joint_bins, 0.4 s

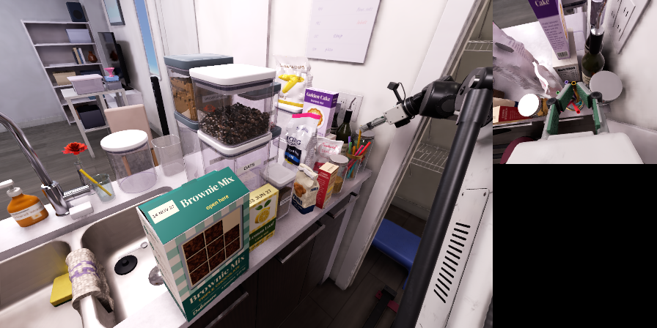R joints 43 36 104 45 76 103, 745 -439 229, 65 34 -68, 47 -88 0, 8. Torso joints 268. Base. Head -12 32. Camera 68 181 557, 83 -18 -53, -21 -98 0

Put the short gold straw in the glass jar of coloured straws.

129 131 139 128 129 127 16 128 128 128 128 128 128
